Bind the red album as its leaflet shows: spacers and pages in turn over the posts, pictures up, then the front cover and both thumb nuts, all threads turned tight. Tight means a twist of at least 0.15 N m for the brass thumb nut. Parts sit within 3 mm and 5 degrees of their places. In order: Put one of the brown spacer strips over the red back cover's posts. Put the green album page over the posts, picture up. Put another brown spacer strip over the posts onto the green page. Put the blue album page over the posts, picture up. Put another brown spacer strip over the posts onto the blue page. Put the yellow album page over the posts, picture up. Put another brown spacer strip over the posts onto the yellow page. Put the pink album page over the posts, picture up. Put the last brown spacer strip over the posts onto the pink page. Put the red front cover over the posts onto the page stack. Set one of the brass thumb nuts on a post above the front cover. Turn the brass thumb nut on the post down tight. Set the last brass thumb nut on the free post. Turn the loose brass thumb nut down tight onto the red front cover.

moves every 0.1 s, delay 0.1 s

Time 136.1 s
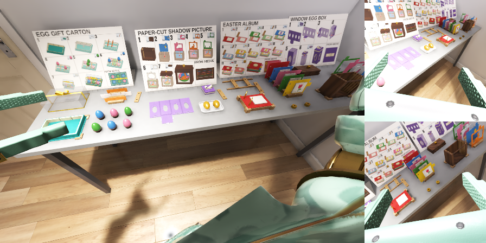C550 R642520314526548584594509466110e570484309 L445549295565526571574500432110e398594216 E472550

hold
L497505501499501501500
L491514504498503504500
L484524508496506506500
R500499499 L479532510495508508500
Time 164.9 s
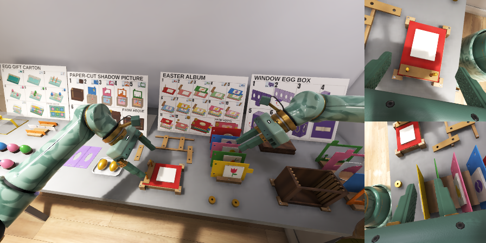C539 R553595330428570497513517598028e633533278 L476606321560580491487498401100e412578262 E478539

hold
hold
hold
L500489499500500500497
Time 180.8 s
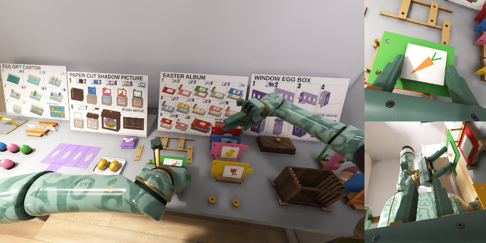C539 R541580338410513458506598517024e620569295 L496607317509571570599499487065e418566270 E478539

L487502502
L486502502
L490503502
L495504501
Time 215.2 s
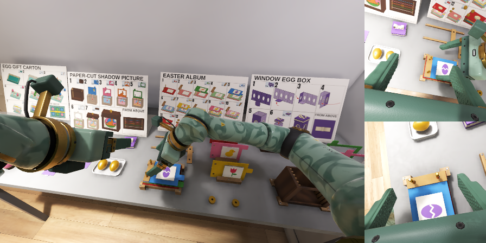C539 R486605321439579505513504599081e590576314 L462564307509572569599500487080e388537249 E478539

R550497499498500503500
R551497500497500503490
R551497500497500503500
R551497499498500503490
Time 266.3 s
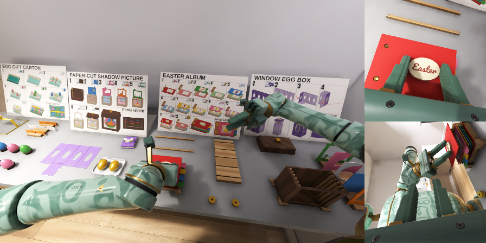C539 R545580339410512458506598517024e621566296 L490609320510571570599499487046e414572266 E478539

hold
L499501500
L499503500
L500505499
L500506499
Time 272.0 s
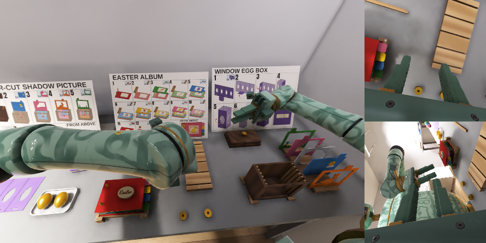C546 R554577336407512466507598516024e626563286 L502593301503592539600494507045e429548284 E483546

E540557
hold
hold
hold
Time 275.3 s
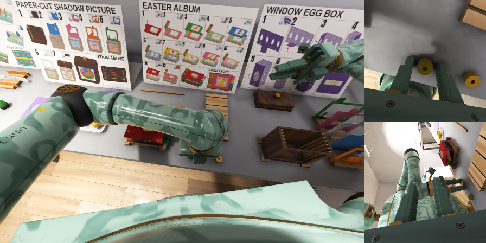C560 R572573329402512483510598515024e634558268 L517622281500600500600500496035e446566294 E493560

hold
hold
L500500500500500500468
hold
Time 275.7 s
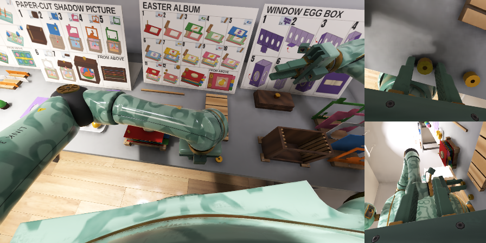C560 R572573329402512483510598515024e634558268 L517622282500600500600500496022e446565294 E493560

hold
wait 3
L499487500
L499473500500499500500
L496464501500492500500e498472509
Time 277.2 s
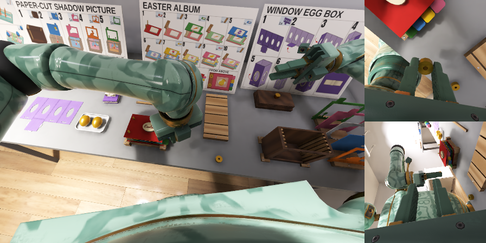C560 R572573329402512483510598515024e634558268 L497599292501600500588499547021e424543296 E493560

L451499524500481501500e453499483
L451500524500482501500e456497480
L452500524500482501500e459498478
L452500525500481501500
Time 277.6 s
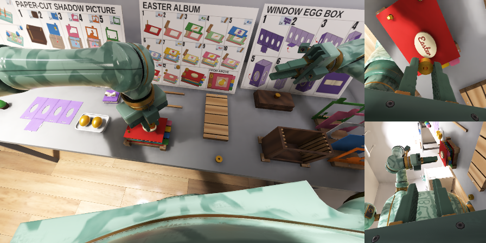C560 R572573329402512483510598515024e634558268 L476599302501600500572500569021e405543288 E493560

L454500523500481501500
L463500518500481500500
L473499513501479500500
L486499507501467501500
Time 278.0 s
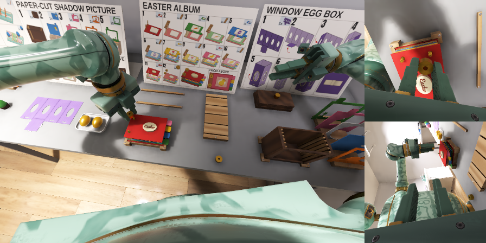C560 R572573329402512483510598515024e634558268 L460599310501600500549500587021e394542280 E493560

L496500503500454500500
L500500500500448500500
L500499499500447500500
L500499499500447500500
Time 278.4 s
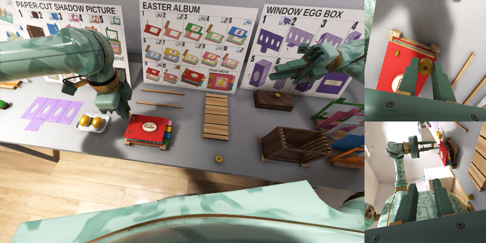C560 R572573329402512483510598515024e634558268 L459599311500600500478500598021e394536280 E493560

L500499499500446499500
L500499499500446499500
L500499499500446499500
L500500499500446500500
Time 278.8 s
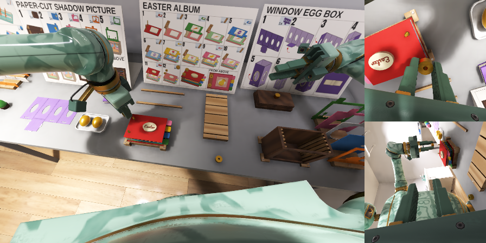C560 R572573329402512483510598515024e634558268 L459599311500600500415500552021e395530280 E493560

L500500500500446500500
L500499500500446499500
L500499499500446499500
L500499499500447500500
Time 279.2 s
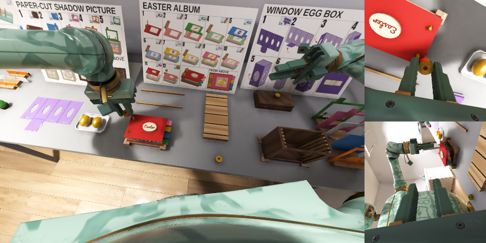C560 R572573329402512483510598515024e634558268 L459599311500600500403500475021e396525280 E493560

L500499499500446500500
L500500499500446500500
L500500499500450500500
L500499500500468500500
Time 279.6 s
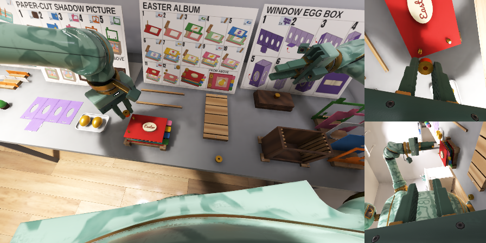C560 R572573329402512483510598515024e634558268 L459599311500600500448500414021e398518280 E493560

hold
hold
L500500499500500500500
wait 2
L504503501
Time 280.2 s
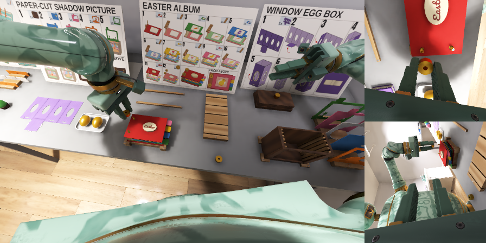C560 R572573329402512483510598515024e634558268 L459599311500600500458500409021e399517281 E493560

L508508502e506508507
L508510502
L505510501
hold
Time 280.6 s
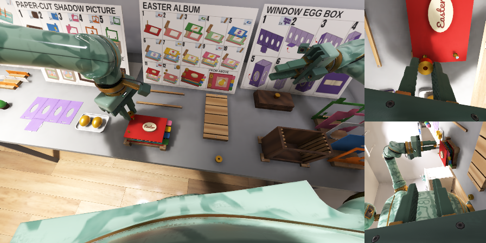C560 R572573329402512483510598515024e634558268 L462603312500600499458499409021e401520283 E493560

L500502499
hold
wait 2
L500500499
L500502500
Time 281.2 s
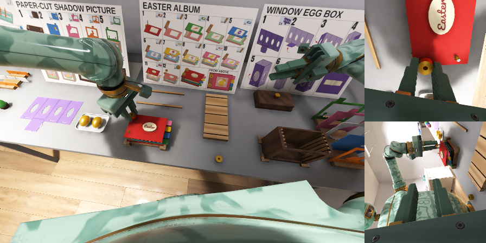C560 R572573329402512483510598515024e634558268 L462603312500600500457500410021e401521283 E493560

L500504500
L500506500
L500506499
hold
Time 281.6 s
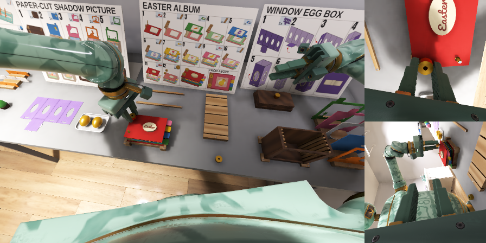C560 R572573329402512483510598515024e634558268 L462606312500600500457499410021e401522284 E493560

L500501499
hold
hold
L500501500500522500500
L501501500500545500500
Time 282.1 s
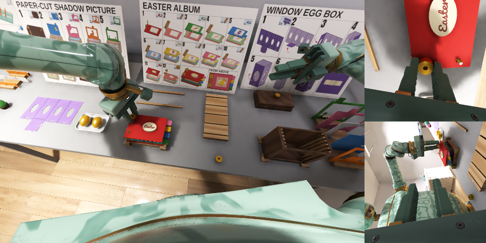C560 R572573329402512483510598515024e634558268 L462606312500600500447500415021e401523284 E493560

L501501500500555500500
L501501500500555500500
L501501500500556500500
L501501500500556500500
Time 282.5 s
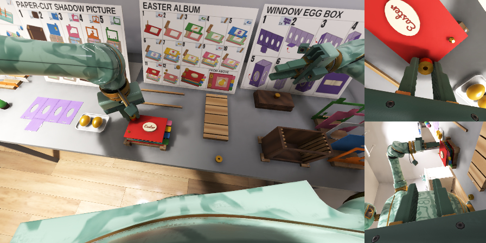C560 R572573329402512483510598515024e634558268 L462606312500600500402500479021e399529284 E493560

L501501500500556500500
L501501500500556500500
L501501500500556500500
L501501500500556500500
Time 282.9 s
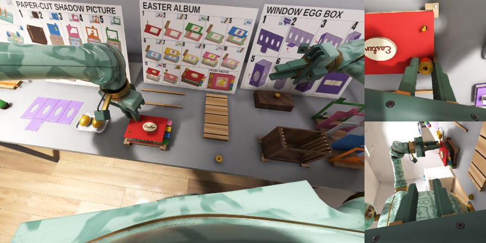C560 R572573329402513483510598515024e634558268 L462606312500600500418500557021e398534283 E493560

L501501500500556500500
L501501500500556500500
L500501499500556500500
L500501499501552500500
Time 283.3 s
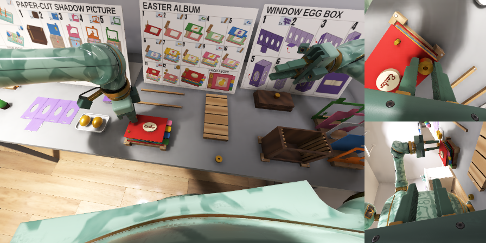C560 R572573329402513483510598515024e634558268 L463606312500600500486500599021e397539282 E493560

L500501500501533500500
hold
hold
L501501500500501500500
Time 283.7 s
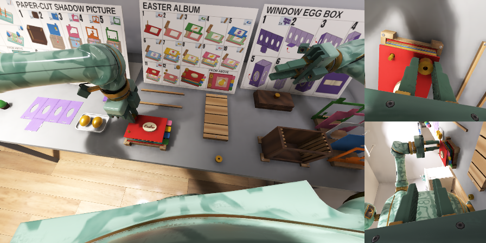C560 R572573329402512483510598515024e634558268 L462606312500600500515500599021e397541282 E493560

hold
hold
L500501500500523500500
L500501500500545500500
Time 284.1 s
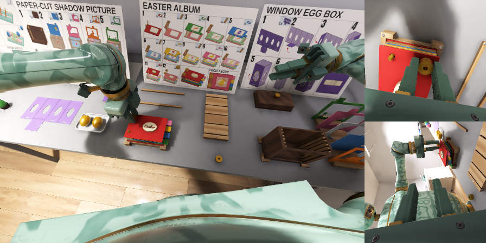C560 R572573329402512483510598515024e634558268 L462606312500600500527500596021e397542282 E493560

L500501500501554500500e499516498
L500501500501556500500
L500501500501556501500
L500501500501556501500
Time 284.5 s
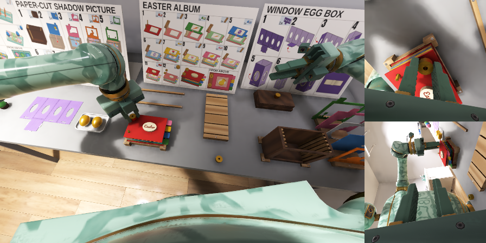C560 R572572329402513483510598515024e635558268 L462606311500600500588500547021e397547281 E493560

L500501500500556500500
L500501500500556500500
L500501500500556500500
L500501500500556500500
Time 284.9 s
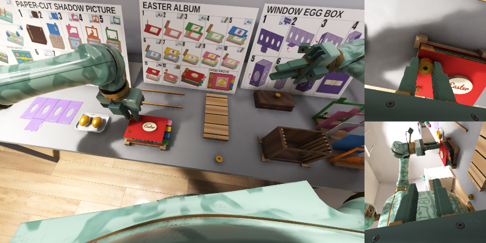C560 R572572329402513483510598515024e635558268 L462606311500600500595500468021e397552280 E493560

L500500501500555501500e503516497
L500500501500556501500
L500501501501556500500
L500501501501552500500
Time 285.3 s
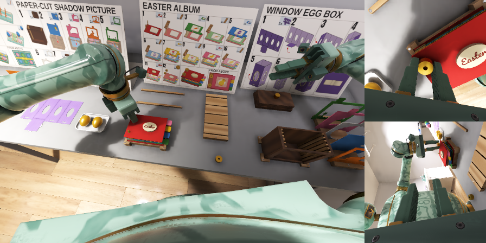C560 R572573329402512483510598515024e634558268 L462606311500600500542500409021e398559279 E493560

L501500501501534500500
hold
hold
hold
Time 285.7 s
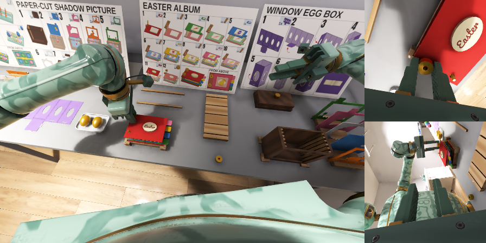C560 R572573329402513483510598515024e634558268 L462606312500600500513500401021e398560279 E493560

L501500500500501500511
hold
hold
L500500500
L499500500501487500500
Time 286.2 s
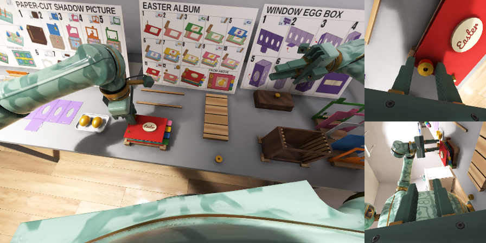C560 R572573329402512483510598515024e634558268 L462607311500600500513499401032e398561279 E493560

L500499499500465500500
L500499499500450500500
L500498499500445500500
L500498499500445499500
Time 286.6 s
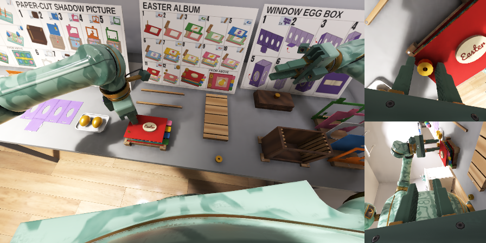C560 R572573329402512483510598515024e634558268 L462607311500600500561500421032e397556280 E493560

L501499499500444499500
L501499499500444500500
L501499499500444500500
L501499499500445500500e500491502
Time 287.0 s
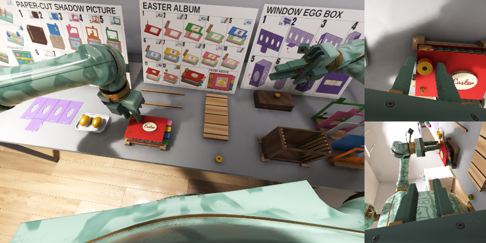C560 R572573329402512483510598515024e634558268 L462606311500600500600500491032e397550281 E493560

L500499500500445500500
L500500500500445500500
L501500500500444499500
L501500500500444499500
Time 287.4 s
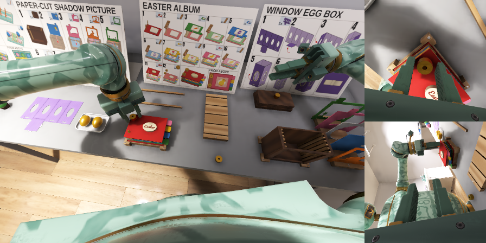C560 R572573329402512483510598515024e634558268 L463606311500600500574500567032e397545282 E493560

L500499500500444500500
L500499500500444500500
L500499500500445500500
L500500500500445500500
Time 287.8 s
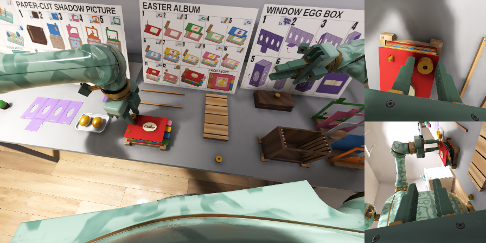C560 R572573329402512483510598515024e634558268 L463606312500600500501500600032e397540283 E493560

L500500500500445500500
L499499500500444500500
L499499500500444499500
L500499499500445499500
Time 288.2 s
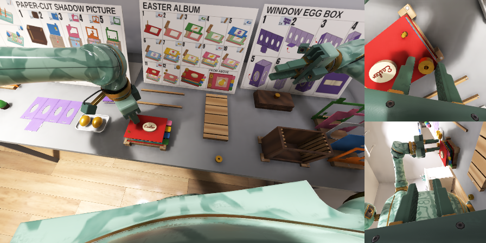C560 R572573329402512483510598515024e634558268 L463606312500600500427500569032e398534283 E493560

L500499499500445500500
L499499499500445500500
L499500500500445500500
L499500499500444500500
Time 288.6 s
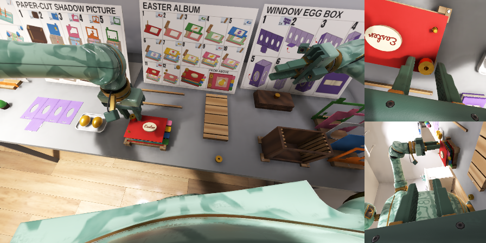C560 R572573329402512483510598515024e634558268 L462606312500600500400500494032e399529284 E493560

L500499499500444500500
L500499499500444499500
L500499499500445499500
L499500499500457500500
